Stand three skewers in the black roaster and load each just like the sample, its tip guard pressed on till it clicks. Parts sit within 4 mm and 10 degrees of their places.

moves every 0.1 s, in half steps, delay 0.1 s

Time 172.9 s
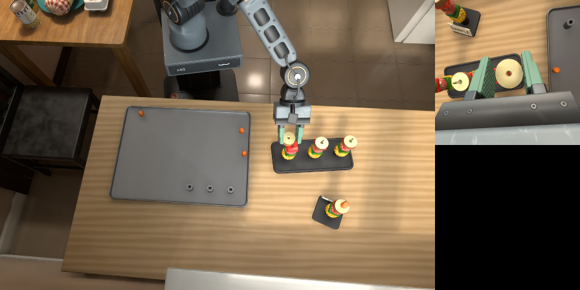C569 R547708325501571429400499498039e495631414

R512518501
R502506500
hold
hold
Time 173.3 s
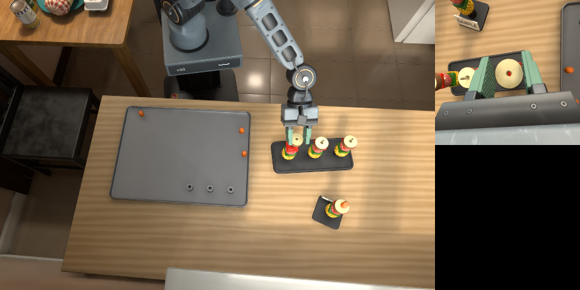C569 R551712325504571429400500495039e498633413

hold
R500500500
R500504500
R500510500
R498514500
R498518500
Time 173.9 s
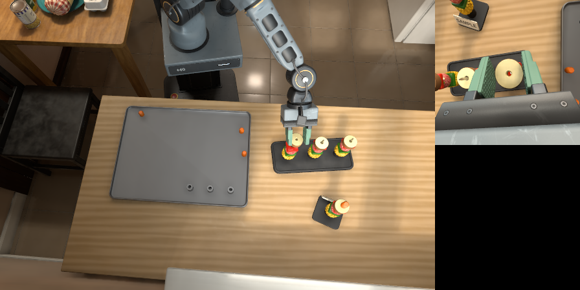C569 R551713325504571429400500495039e498633412

R500526500
R500534500
R500534500
R500528500
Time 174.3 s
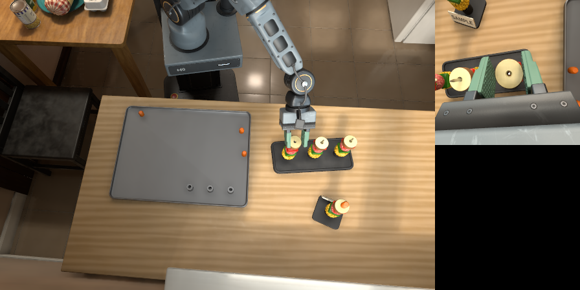C569 R551719325504571429400500495039e500635411

R500518500500500500513
R500508500
hold
hold
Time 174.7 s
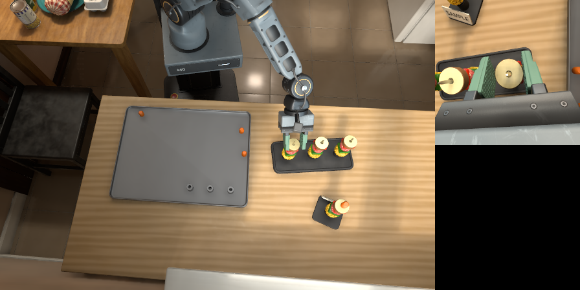C569 R551723325504571429400500495039e501637409

hold
hold
hold
hold
R500474500500500500486
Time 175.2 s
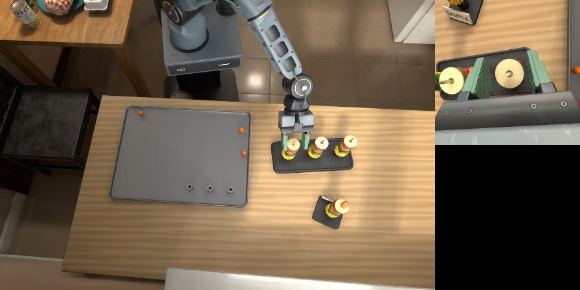C569 R551723325504571430400500495052e501637409

R496446502500502500500
R483426511500510500500
R465424521500520500500
R443466535500534500500
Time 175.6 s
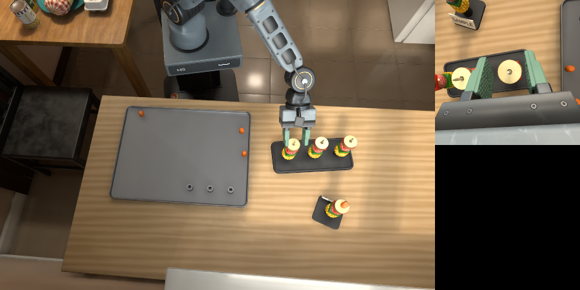C569 R550713326501571429400500498041e498633413

R421520546500546500500
R418556549500550502500
R420572550500550502500
R422580550500550500500
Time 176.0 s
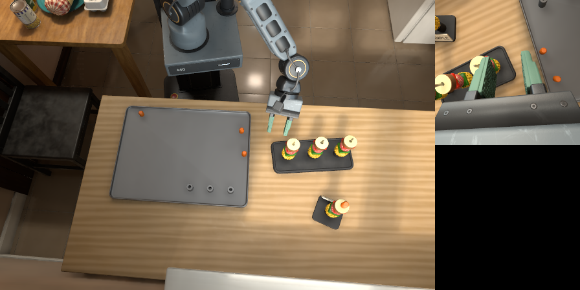C569 R535713335480571432404500529038e495629417

R423582548500548500500
R427580546500546502500
R433574543500544502500
R448558534500534500500
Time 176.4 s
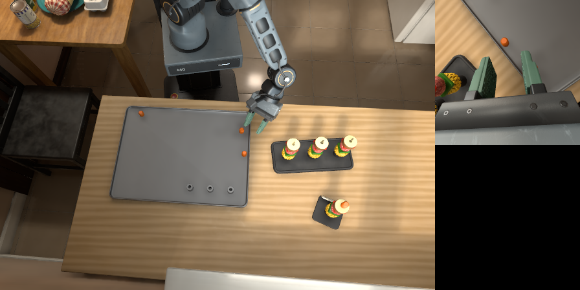C569 R518731346457571444421500561038e498633414

R464538523500524500500
R481518512
R494506504502504500500
hold
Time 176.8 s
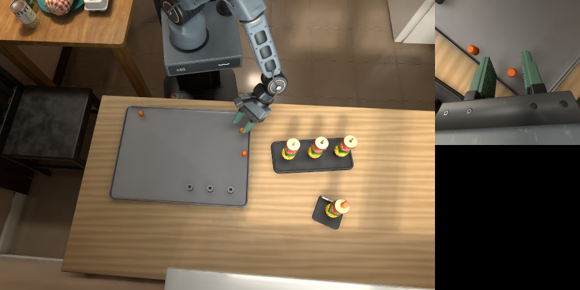C569 R509740351447570453434501575038e500636410

hold
R500518498500500500496
R502534498
R502538498
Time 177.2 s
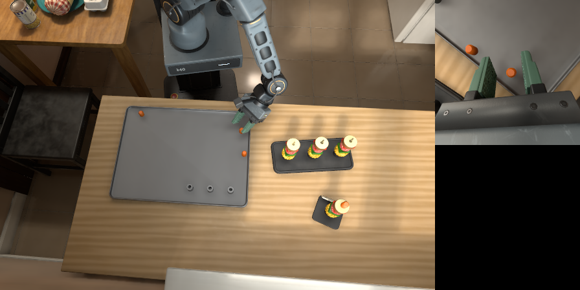C569 R509741351447571454434500576038e501637410

R500534498
R500530500
R500524500
R500512500
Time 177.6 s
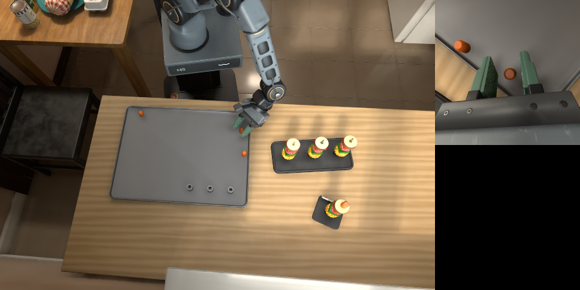C569 R510749351447571454435500576034e504642406

hold
hold
R500500500500500500466
hold
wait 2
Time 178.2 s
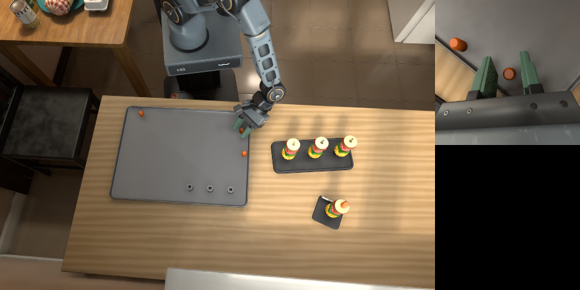C569 R510751351447571454434500576034e505643406

hold
hold
hold
hold
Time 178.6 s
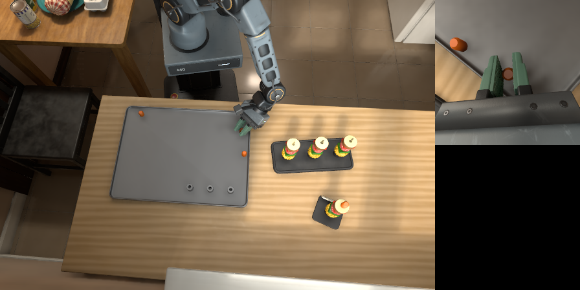C569 R510751351447571454434500576017e505643406

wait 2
R500472500500498500500
R506442500
R526428494500490500500
R553428484500480500500
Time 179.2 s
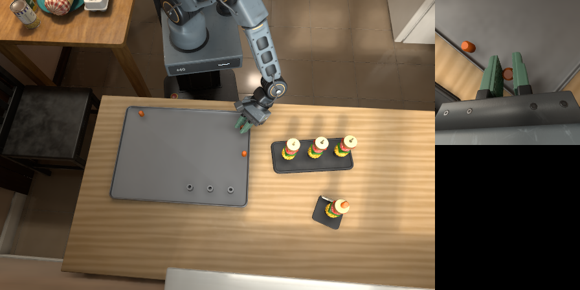C569 R511743351448571452433500574017e503639408

R580430476500472500500
R600432470500466500500
R612434467500464500500
R614436467500464500500
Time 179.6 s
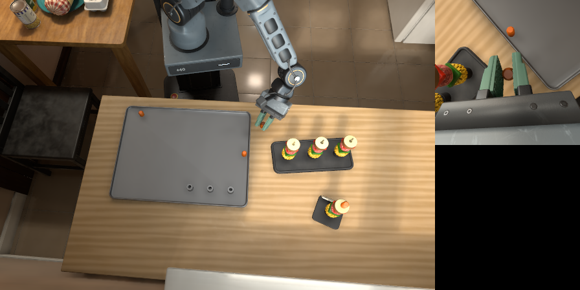C569 R530727345460571442418500557017e502634414

R614440467500462500500
R616444469500462500500
R620450467498464498500
R624456466500466498500
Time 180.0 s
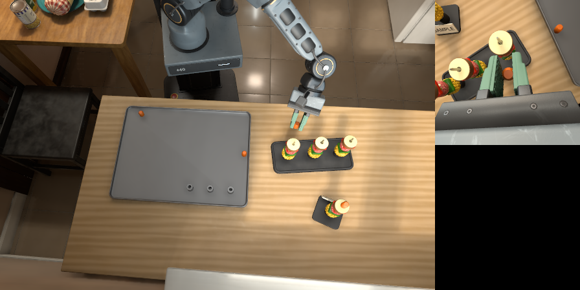C569 R556714338477571433405499532017e506637416

R626466464500466500500
R626478464500464498500
R616494467498468498500
R600506472498472498500
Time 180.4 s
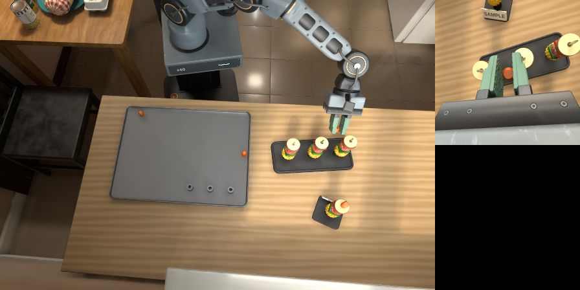C569 R583707330495571430400500507017e516648412

R569522481500480498500
R537530489500490498500
R514522495
hold
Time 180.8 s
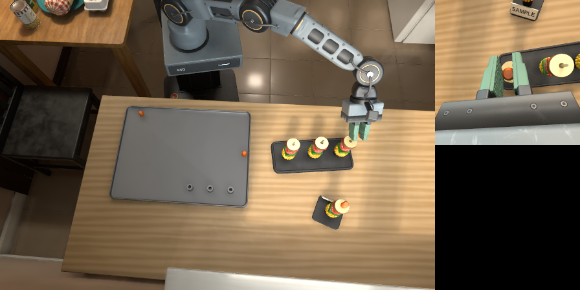C569 R596712327503571430400500495017e524664408

R498502500
hold
hold
R500504500
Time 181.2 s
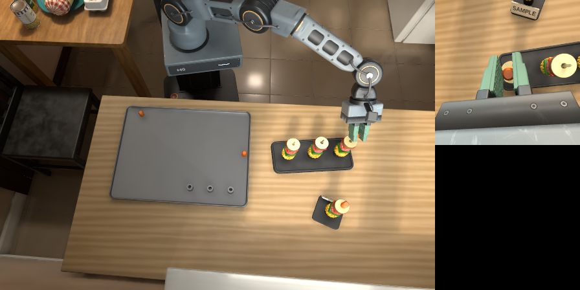C569 R596712327504571429400500495017e524664408

R500508500
R500512500
R500512500
R500512500
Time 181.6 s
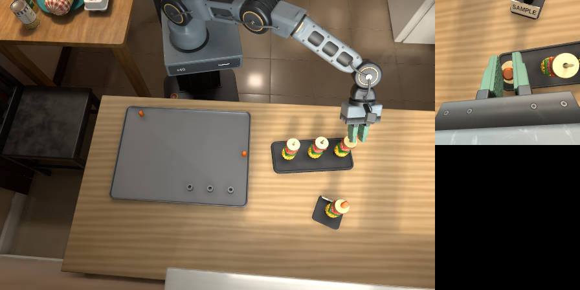C569 R596714327504571429400500495017e524665408

R500512500
R500512500
R500512500
R500510500
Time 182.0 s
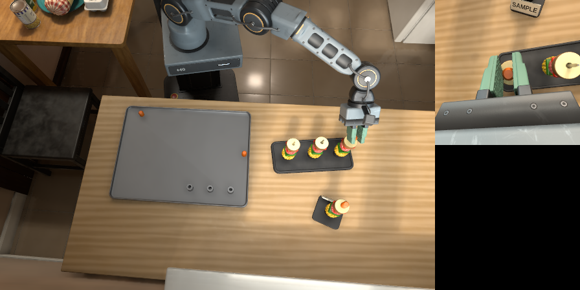C569 R596716327504571429400501495017e524666408

R500500500
hold
hold
hold
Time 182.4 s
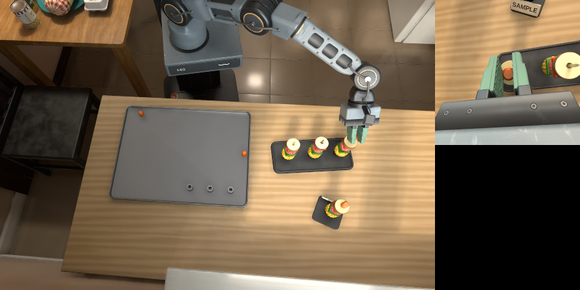C569 R596716327504571429400500495017e524666408

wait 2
R500508500
R500516500
R500520500
hold
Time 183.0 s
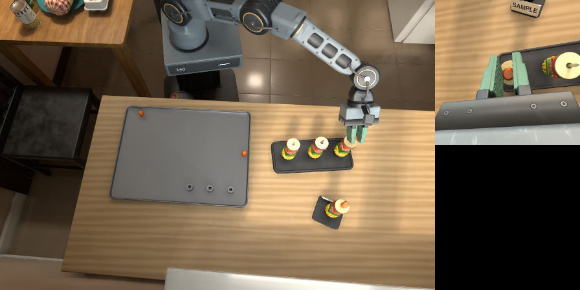C569 R596716327504570429400501495017e524666408

R500512498
R500502498
hold
R500500500
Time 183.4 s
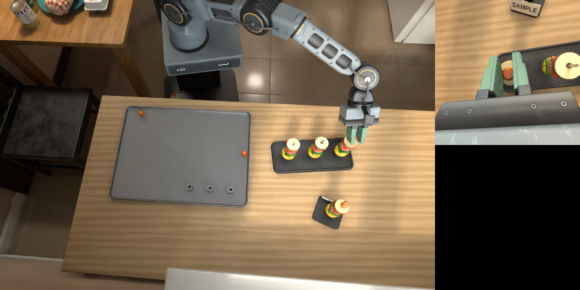C569 R596717326503571429400500495017e524666408

hold
hold
R500500500500500500519
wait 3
R500500500
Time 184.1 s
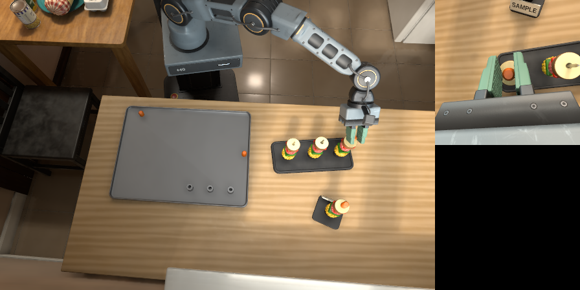C569 R596717327503571429400500495024e524666408

hold
hold
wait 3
R498500500
hold
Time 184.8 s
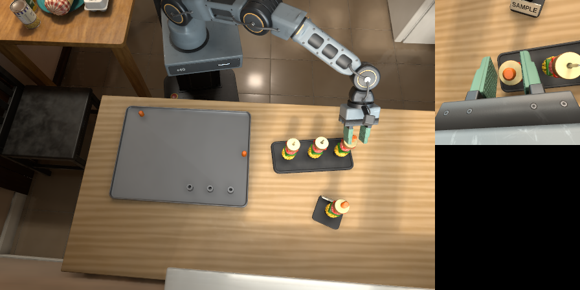C569 R596717327503571429400500495036e524666408

hold
hold
R500470500500500500494
R494440500
R470422502500498500500
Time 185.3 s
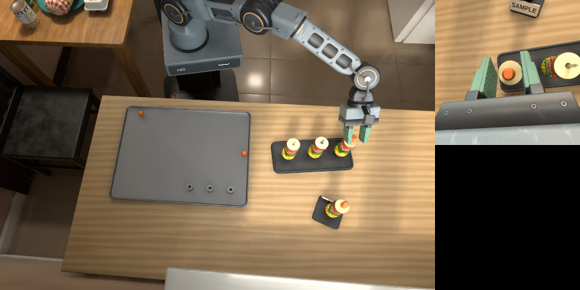C569 R596714326503571429400500495036e524665408

R442422501
R412448499
R388486499
R378510501
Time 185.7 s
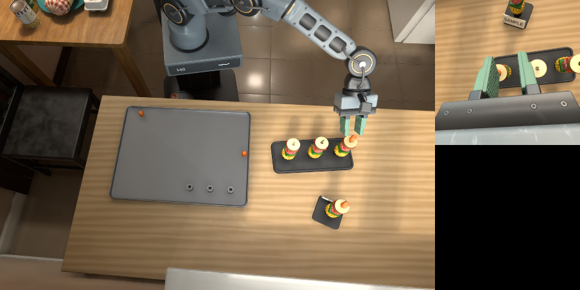C569 R584699327504570429400500494030e514647411

R376520502
R378534501
R384548499
R390560501500504502500
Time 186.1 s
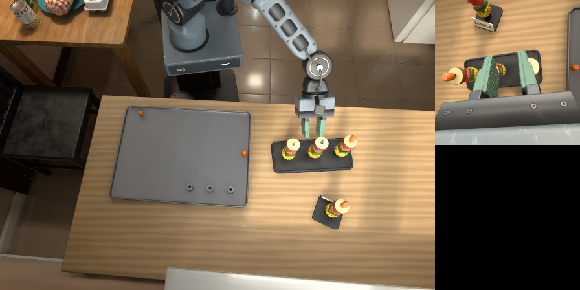C569 R557703327505570429400501494030e498632415

R394570500
R404578499500504500500
R410586499500506500500
R416590501
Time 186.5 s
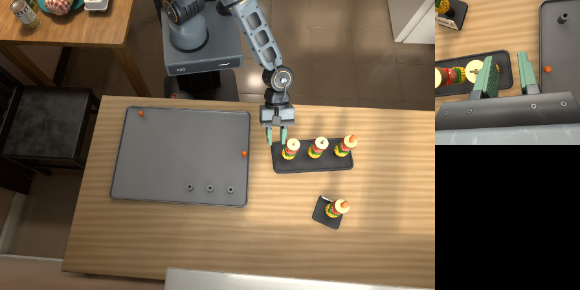C569 R533718327503570429400500496030e491629414

R420588500500504500500
R436570499500504500500
R458548499500504500500
R478524502
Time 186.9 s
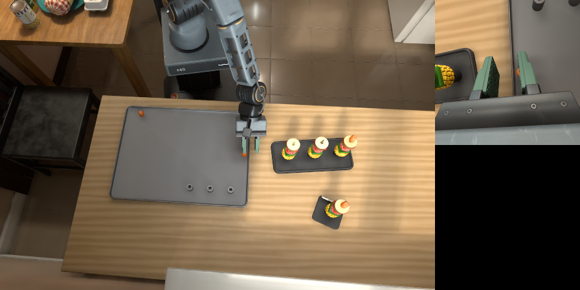C569 R516737327500571429400500499030e489633406

hold
hold
hold
R500520498
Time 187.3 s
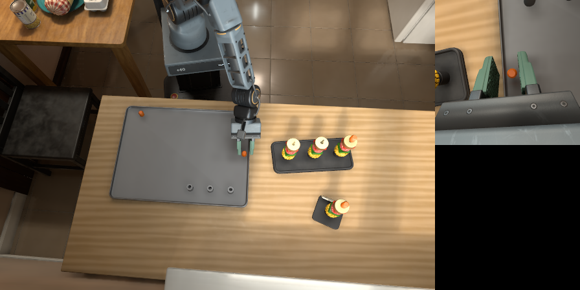C569 R513740327500571429400500501030e489634404

R498540500
R498542500
R500532500
R500516500
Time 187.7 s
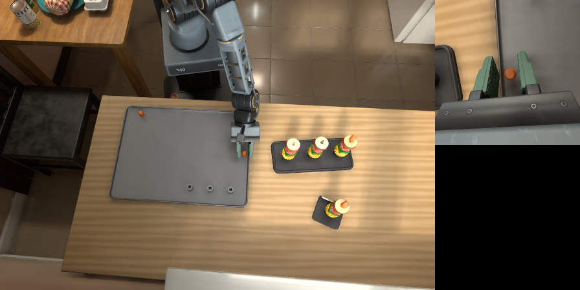C569 R513748327500571430400500501030e491638400

hold
R500500502
R500500502500500500470
R500500500
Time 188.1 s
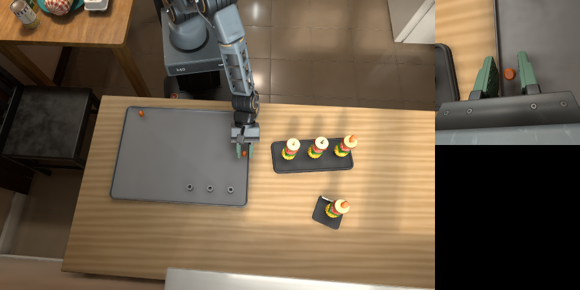C569 R513749328500571429400500501030e492639399

hold
hold
hold
hold
hold
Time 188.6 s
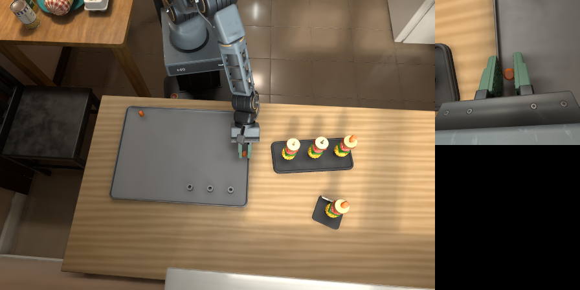C569 R513749328500571429400500501017e492639399

hold
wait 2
R500474500
R504446500
R516428501
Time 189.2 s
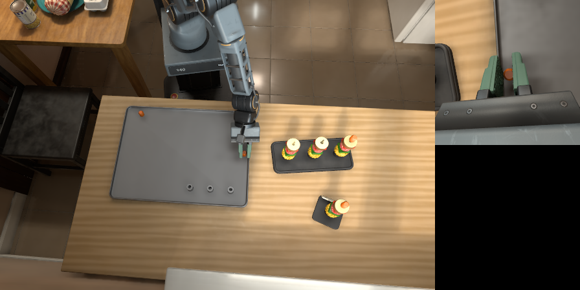C569 R513747327500571429400500501016e491638401

R534420501500498500500
R554410500500496500500
R568406499500496500500
R578412498500496500500
